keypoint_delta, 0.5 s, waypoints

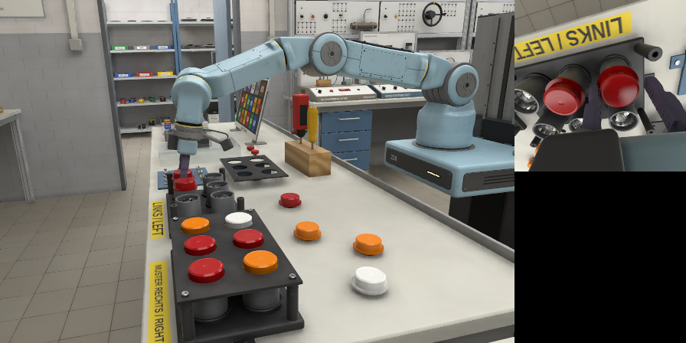R -178 255 863, -18 98 -3, -24 -1 97, 53. Base. Camera 335, -1 28 96, 100 3 0

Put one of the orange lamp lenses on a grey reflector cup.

R501491498500501494498501503 B500500500
